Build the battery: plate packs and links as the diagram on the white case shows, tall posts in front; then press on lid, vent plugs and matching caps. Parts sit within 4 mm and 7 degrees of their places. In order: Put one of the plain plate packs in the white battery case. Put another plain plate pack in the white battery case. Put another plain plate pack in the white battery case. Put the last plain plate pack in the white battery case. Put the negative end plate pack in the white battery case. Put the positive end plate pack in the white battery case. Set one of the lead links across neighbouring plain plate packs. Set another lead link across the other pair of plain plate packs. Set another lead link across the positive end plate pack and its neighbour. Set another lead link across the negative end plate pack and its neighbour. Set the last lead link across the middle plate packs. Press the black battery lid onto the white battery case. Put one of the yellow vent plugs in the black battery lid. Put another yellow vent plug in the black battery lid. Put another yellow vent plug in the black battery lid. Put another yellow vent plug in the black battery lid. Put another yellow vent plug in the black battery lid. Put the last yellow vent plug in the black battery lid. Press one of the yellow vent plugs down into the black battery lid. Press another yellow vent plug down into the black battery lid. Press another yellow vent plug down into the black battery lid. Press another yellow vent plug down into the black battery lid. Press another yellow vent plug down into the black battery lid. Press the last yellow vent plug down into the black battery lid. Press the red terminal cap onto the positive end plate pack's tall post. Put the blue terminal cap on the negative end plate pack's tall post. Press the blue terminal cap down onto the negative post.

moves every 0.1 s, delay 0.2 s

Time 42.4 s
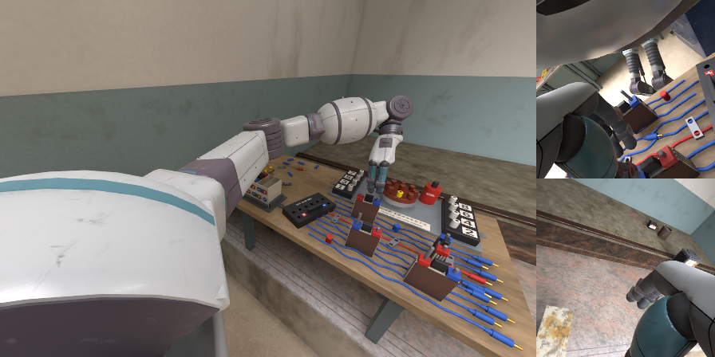C531 R667534232500600500594500533119t521486652i530630654m506630655e613551137 L591586379512598487552505585016t521461653i534424655m509424655e496548387 E570531

L499510501t501504500i500496500m500496500
L499515501
L500516501t500502500
L500515500
L500513500
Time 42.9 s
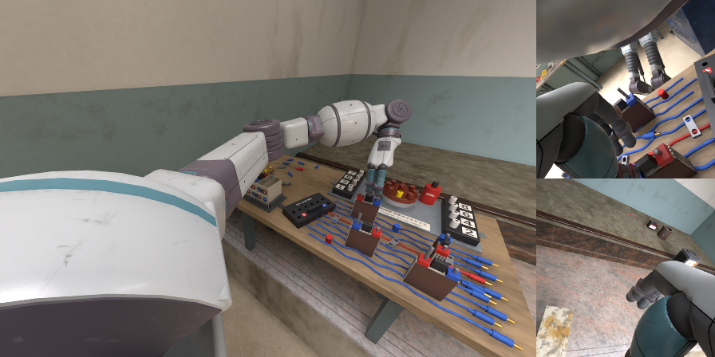C531 R667535232500600500594500533119t521486652i530630654m506630655e613551137 L591591379512598487552505585024t522464653i534420655m509420655e495550387 E570531

L500510500
L500507500
hold
hold
hold
